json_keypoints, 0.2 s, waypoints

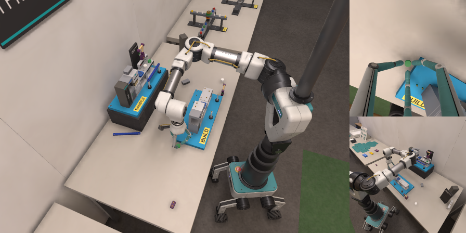R 508 -25 35, 0 0 -100, -40 -92 0, 28, tips 0 -21 200, 18 10 199, -17 10 199. Base. Camera 523 585 1084, 0 -60 -80, -100 5 -3
{"arm": {"points": [508.0, -24.7, 154.7, 517.8, -2.8, 34.7, 498.8, -46.8, 34.7], "thumb": [0.0, -20.7, 199.6], "index": [17.5, 10.1, 199.2], "middle": [-17.4, 9.9, 199.4]}, "base": [0.0, 0.0, 0.000]}

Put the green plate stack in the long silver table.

{"arm": {"points": [508.1, -25.1, 137.0, 517.9, -3.2, 17.0, 498.9, -47.2, 17.0], "thumb": [0.0, -21.0, 199.7], "index": [17.8, 10.4, 199.3], "middle": [-17.8, 10.0, 199.5]}, "base": [-0.1, -0.1, 0.000]}
